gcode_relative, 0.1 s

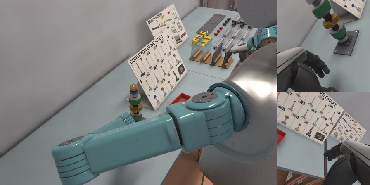R 404 -338 213, 0 0 -100, 100 0 0, 96, tips 15 -12 123, 21 106 124, 4 106 125. L 412 293 89, 0 0 -100, -99 14 0, 33, tips 15 -23 124, 24 -70 125, 6 -71 125. Base. Camera -194 554 844, 69 -39 -61, -54 -84 -6

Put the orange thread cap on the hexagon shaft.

T2 G91 G1 X-2.8 Y3.9 Z-7.4 A0.0 B-0.1 C1.8 S32.9
